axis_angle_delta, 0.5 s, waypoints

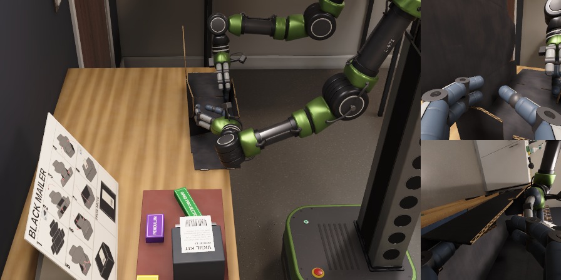R 520 -85 956, -5 88 -47, 13 47 87, 55, tips 0 -37 145, 12 35 147, -12 36 147. L 595 63 986, 56 -83 -4, -83 -55 -15, 21, tips 0 20 145, 12 -18 147, -12 -18 147. Base. Camera 641 1461 1974, -4 -78 -62, -100 4 1

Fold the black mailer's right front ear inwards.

right position: 2.9 -8.5 1.8; rotation: -0.06 -0.93 -0.36 22.0; gripper: 5.5; thumb: 0.0 0.1 0.1; index: 0.0 0.0 0.0; middle: 0.0 0.1 0.0
left position: -0.4 -0.1 -1.0; rotation: -0.94 0.24 -0.25 0.6; gripper: 2.2; thumb: 0.0 0.2 0.0; index: 0.0 0.0 -0.1; middle: 0.0 0.2 -0.1
base: 0.0 0.0 0.0
